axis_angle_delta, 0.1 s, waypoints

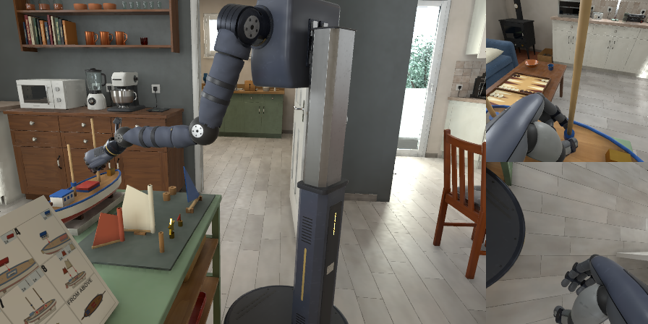R 88 -339 577, -56 -15 -81, 83 -6 -56, 31, tips 15 24 124, 21 70 125, 4 70 125, -12 70 122, -28 73 110. L 595 470 909, 59 -25 -77, -39 -92 -1, 4, tips 15 -34 124, 15 -60 125, 7 -45 63, -10 -42 56, -22 -42 51. Base. Camera -662 956 1286, 67 -69 -27, -72 -70 1

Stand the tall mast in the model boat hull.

right position: 0.0 0.0 0.0; rotation: 0.22 -0.98 0.01 0.8; gripper: 3.1; thumb: 0.0 0.0 0.0; index: 0.0 0.0 0.0; middle: 0.0 0.0 0.0; ring: 0.0 0.1 0.0; little: 0.0 0.0 0.0
left position: 0.0 0.0 -1.1; rotation: 0.40 -0.08 -0.91 0.5; gripper: 0.0; thumb: 0.2 -1.7 -0.5; index: 0.3 1.7 -0.6; middle: 0.0 0.0 0.0; ring: 0.0 0.1 0.1; little: 0.0 0.0 0.0
base: 0.0 0.0 0.0
